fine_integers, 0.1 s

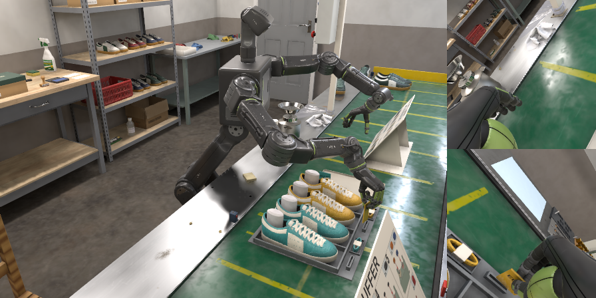R 536 -314 96, -7 -19 -98, 98 -22 -2, 0, tips 15 40 123, 17 52 123, 3 50 122, -10 40 66, -22 39 60. L 517 306 143, -3 -2 -100, 76 -65 -1, 94, tips 15 7 124, 21 -101 126, 4 -101 125, -13 -102 121, -28 -99 105. Base. Camera 356 -1493 837, -26 87 -43, 96 28 -1
53619,-31385,9567,23588,18959,-2561,0,1481,3977,12349,1688,5244,12295,309,5007,12175,-982,4044,6581,-2171,3906,5953,51718,30576,14263,28421,13176,-498,9375,1503,738,12389,2078,-10144,12556,369,-10130,12539,-1293,-10163,12127,-2773,-9898,10474,0,0,0

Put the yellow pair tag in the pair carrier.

53917,-31013,9334,23259,19985,-2716,0,1833,6645,11068,1928,3828,11633,476,4149,11674,-983,4047,6589,-2155,3906,5960,51721,30576,14265,28425,13178,-495,9396,1496,747,12385,2030,-10115,12538,374,-10231,12537,-1281,-10123,12207,-2777,-9894,10478,-4,3,1
